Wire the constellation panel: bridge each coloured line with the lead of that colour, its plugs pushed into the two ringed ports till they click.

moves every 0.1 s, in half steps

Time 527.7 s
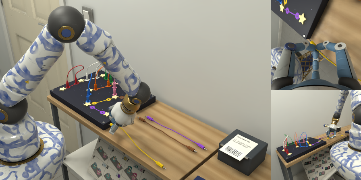C529 R474683508463582544553557437005t500491631i509504633m489505633e450568463

R500498500
R501490506499498494500
R502476517496496485500
R503456530493492472500
R503440542490488460500
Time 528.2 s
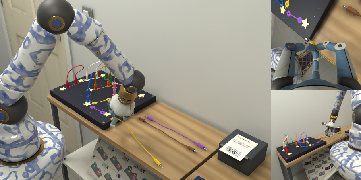C529 R475678512471587541561549438005t500491631i509504633m489505633e443562466

R506428552487484450500
R507424558482480447500
R509430564479480447500
R511442573477480448500
R512458581473478450500t500504498i488495491m512495491
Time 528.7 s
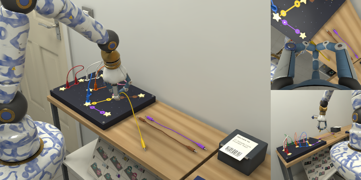C529 R479659529514597520585498448005t500491631i509504633m489505633e418552476

R512474588471480451500
R504494592470482453500
R489510589469482457500
R468526581471484461500e516526576
R452540571473488465500
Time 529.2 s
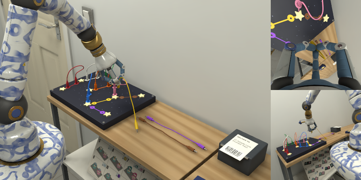C529 R476660552548588500583454469005t500491631i509504633m489505633e418555491

R443548560477490473500
R443550553483492480500
R455548537490496487500
R469542525t500506496i488494491
R483530512498500499500
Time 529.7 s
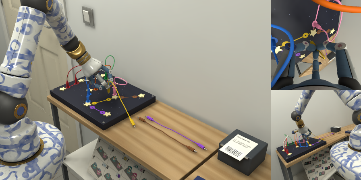C529 R465672563559580493578441479005t500491630i509504633m489505633e419564510

R493520502
R498512499t500503499i491496494m508496494
R501504498
hold
Rt500502500m507496495
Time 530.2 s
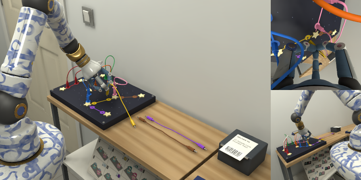C529 R465674563559580493578441479001t500493629i508504632m491505632e419565512

hold
Ri491496494m508496495
Rt500503499i491496493
Rm509496494
Ri490496493
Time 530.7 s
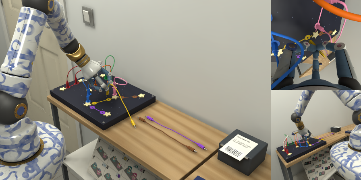C529 R465674563559580493578441479001t500493630i508503633m491504632e419565512

Rt500504498
R500502500498500493500i490495492m509495493
R500504497493500480500i489495492m510495493
R500504497491500476500t500504498
R501502498496500482500t500505498i488494491m511495492
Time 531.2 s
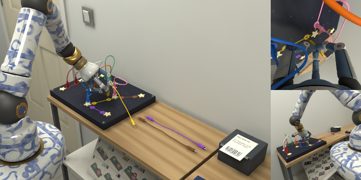C529 R465674563569572489570431482001t500493630i508503633m491504633e417567516

R503504500499500492500
R500508500m511494491
R500510500t500505497
R498508499
R498508499
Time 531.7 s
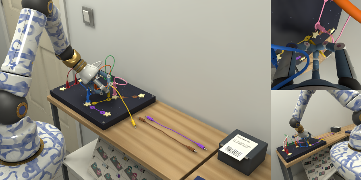C529 R465676563570571489568429482001t500493630i508504633m491505633e417569519

R500508500
R500506500
R500504500
hold
hold
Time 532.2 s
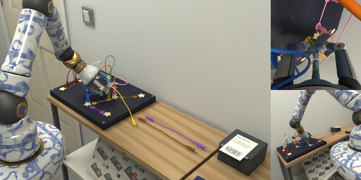C529 R465677563570570489568429482001t500493630i508504633m491505633e417569519

R500504500500500510500
R500508500502500521500
R503508500504500528500
R503508500506500529500
R500508500504500528500
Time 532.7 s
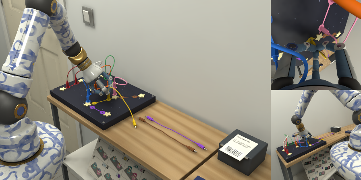C529 R465678563555583491581445480001t500494630i508504633m491505633e421567514

R500512500504500525500
R502516501502500517500
R500520500501500508500
R500524500
R501522498
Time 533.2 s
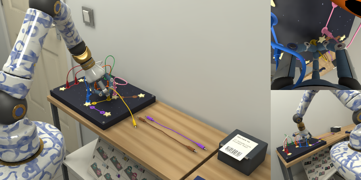C529 R464680563547588493586453479001t500494629i509505632m490505632e425567512

hold
R501512498
R501504498
R501498498
R501496498
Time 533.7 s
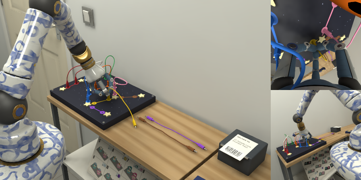C529 R464680563546588493586453479001t500494630i509504633m491504632e425567512

R501496498
R501496498t500503499i490495493m509496494
hold
Rt500504498i489495492m510496493
Rt500505497i488495491m511495492
hold
Rt500499499i494498494m505499495
R500496500t500487503i506505498m494505498
R497490500t500480503i514510499m486510500
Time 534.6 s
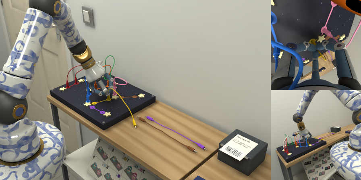C529 R465680563546588492586453479003t500490631i509503632m491504631e425567511

R492484501t500482503i516511500m484511501
R486476502499498502500t500490500m489507501
R482462501496494502500i505503501
R486440495486480502500t500499499
R496424489476466505500
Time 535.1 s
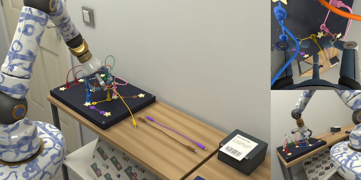C529 R461670563546588492587453487039t500472633i524514633m476514632e421563507

R511410478463448510500e500476453
R521400468450432513500
R531400458445422517500
R537408453440418520500
R546436442441418523500
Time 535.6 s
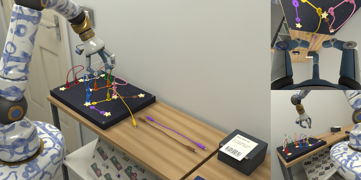C529 R466648555544588483581470551039t500472633i524514633m476514632e420556494

R555468433441416526500
R555512429443418527500
R552550434443418530500
R545580443446420532500
R539596451449424535500e568534516
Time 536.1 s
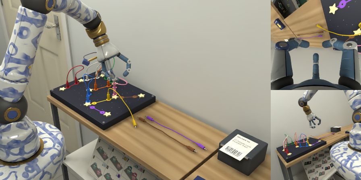C529 R479648537540586468521525594039t500472633i524514633m476514632e427558491

R532600457451428536500e574542518
R530598460455432534500e570546520
R525584466464444528500
R520568473474460521500
R512546481485476514500
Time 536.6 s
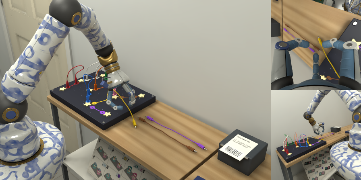C529 R487675525537582456453557568039t500472633i524514633m476514632e444569496

R504526491492488507500
R501510496
hold
R502500501
hold
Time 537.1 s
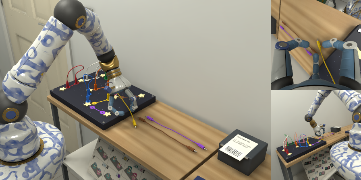C529 R488678524536582456448557563039t500472633i524514633m476514632e446571496

R502502501503504502500t500504500i497499500m502499501
R515514504520518520500t500506500i495497500m504498501
R530532507537532540500m504498500
R534548508541536545500t500504500i495497500m505497500
R524554508534532538500i495497500m505497500
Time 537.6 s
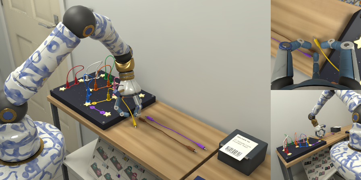C529 R492685526509595469451531582029t500478633i519511633m480512633e456576488

R511542506519518522500t500502500i495497500
R502528501508506509500t500503500i495497500m505497500
R497516500t500504500i495497500m505497500
R497512500t500504500i495497500
Rt500504500i495497500m504499501
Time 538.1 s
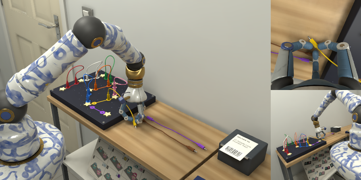C529 R493691527498598478456518588016t500482633i512507633m486507632e461581485

R497510498t500504500i495497499m503499501
R496510495t500505500i495497499m503499501
Rt500505500i499500499m504499501
Rt500505500
Rt500505500i501501500
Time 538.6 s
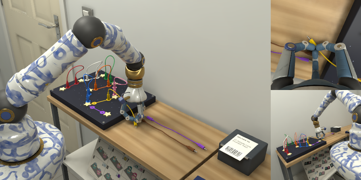C529 R493692528499598479456518588005t500490633i508505632m489505632e461581485

R498504493t500505500m504500501
R499496494t500505500m503500502e504504495
R502484497m502499502
R502474497m504497500
R501468498t500504497i495496497m504497497
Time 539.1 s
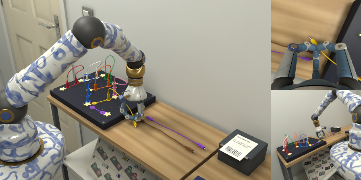C529 R493689526498598478456519588000t500494634i508506633m493505634e460580484

R501468498t500508494i491494494m508494493
R501474498t500505497i495497498m503497497
R501480498t500504497i497498498
R500488500t500503497m502498497
Rt500503497m503498497
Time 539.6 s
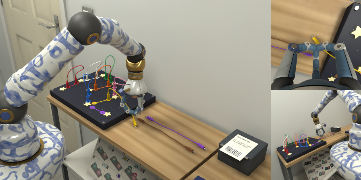C529 R493683526498597478456519588000t500494634i507505633m494504633e458577483

hold
Rm503498498
Rt500503498i498498498m502499498
R499506502t500497499i503501499m498501499
R498510506t500486500i511506500m489507500
R496512509t500479500i516509500m483510500
R494514511t500481501i514508501
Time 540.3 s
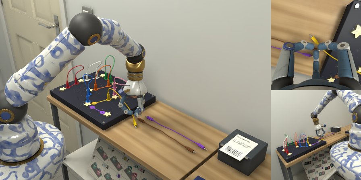C529 R493684527497597478456519588019t500482633i515509632m485510632e459578484

R496514509t500489500
R498510509t500497499m496502500
R499506504m499500500
hold
Rm500499500
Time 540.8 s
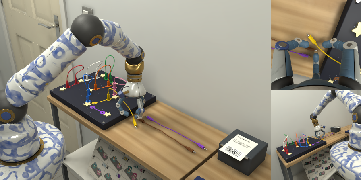C529 R492687529497597478456519588039t500472633i523514633m476515632e460580485

hold
R500500497500500497500t500504500i498498500m502498500
R503506482494504485500t500505500i496497500m504498500
R508514466490508473500t500505500i496497500m504498500
R507518468491508471500t500503500i496498500m504498500
R503518475492506477500t500503500i495498500m504497500
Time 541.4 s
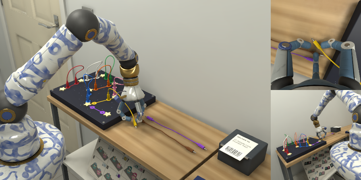C529 R494689524511596473463529588030t500478633i520511633m480512632e456576488

R502520487494504485500i496498500m504497500
R502520497t500503500i496497500m504498500
R502514501t500503500i496497500m504498500
R500514500t500504500i496497500m504500501
Rt500504500i495498500m503500502
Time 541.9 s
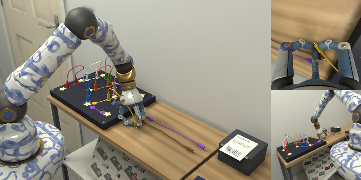C529 R494692523518594471467534588017t500482633i514508633m486505631e455576491

R500514497t500504500i495498500m503501502
Rt500504500i495498500m503502503
Rt500505500i500500499m498505503
Rt500505500i500500499
R498510496t500501499i495497497m502504501
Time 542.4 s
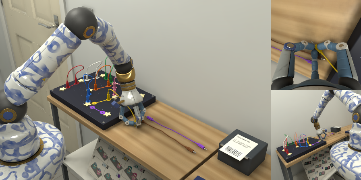C529 R494692523518594471467533588008t500487633i511507633m489502630e455577491

R498504496t500502497i491495495m506501499
R501496496t500505495i487493491m510499496
R501486496t500506495m510499495
R500474497t500505497i487492490m510499496
R500468497m510500496e494488485
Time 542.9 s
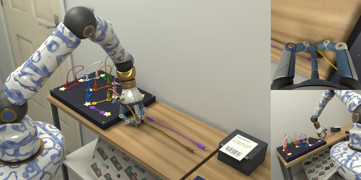C529 R494690522517594470467534588003t500492629i510506634m491500628e454575490

R501468498
R501474498t500504498i491495493
R500480500m509498496
R500488500t500501503i498499502m502502503
Rt500502503m503502503
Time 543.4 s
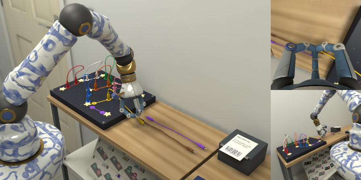C529 R494683522517594470467534588000t500492630i505503632m492501630e452572487

Rm503501502
Rt500501500i497498498m502501500
Rt500502498i494496495m505499497
hold
Ri495496496
Rm504499498
R499502504502498507500t500496500i502500498m499502499
R500506510506498515500t500487501i512506499m490508500
R500508513507496520500t500481501i518510499m485511500
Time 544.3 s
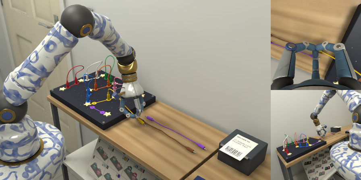C529 R494684523512595472465531588005t500488633i508504633m490505632e454574486

R499510514509496524500m486509501
R499510514509496522500t500491500i510506500m491505500
R500506510507496518500t500497499
R499502504
hold
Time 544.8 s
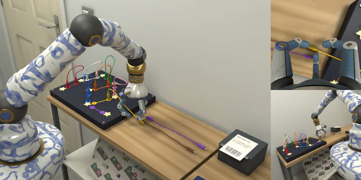C529 R494686526497597478457519588039t500473633i524514633m477514632e459579483

R499500502
hold
R503502500499496494500t500504500i497498500m503498500
R512506501501482476500t500506500i495497500m504498500
R518512506501468456500m504498500
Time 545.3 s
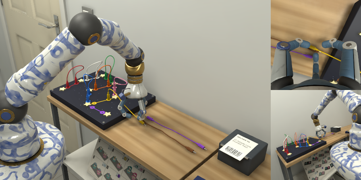C529 R495687526506597478454522586034t500476633i522513633m478513632e458577485

R515516506500466453500t500504500i495497500m504498500
R511518506499472462500i495497500m504498500
R506520505500484477500t500502500i495497500m504497500
R502518504t500503500i495497500m504497500
R502514501t500504500i495497500m504497500
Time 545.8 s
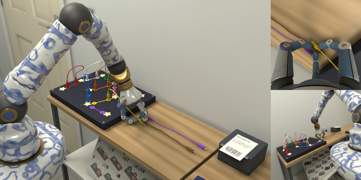C529 R498691528536592482446536576020t500480633i515508633m484508632e451573492

R502510501t500504500i495497500m504499501
Rt500504500i495497500m503500502
R500508500t500499500i499500500m503501503
Rt500499500i500500499m503501502
R501508498t500501499i496498497m500502501
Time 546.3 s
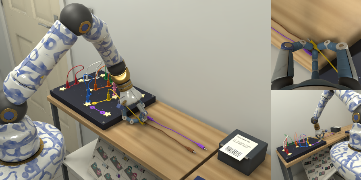C529 R498692528536591482446536576012t500483633i512506634m490503630e451574492

Rt500505498i493496496m501502500
hold
R501498498t500503499m501502501
R501490498i494497496m502502501
R501480498t500501500m503501500
